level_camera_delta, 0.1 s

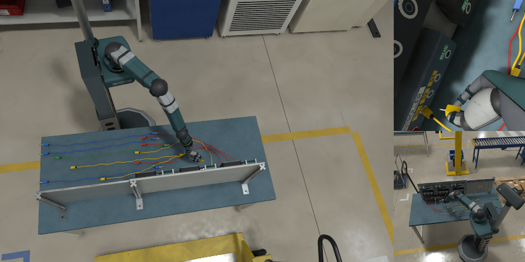R 227 1807 532, 88 34 -32, -43 87 -26, 1, tips 16 36 124, 16 60 125, 7 45 62. Base. Camera 2802, 10 92 37, 99 -11 0

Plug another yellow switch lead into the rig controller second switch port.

R518513500515519493499t501515495i502485495m500500500 B500500500
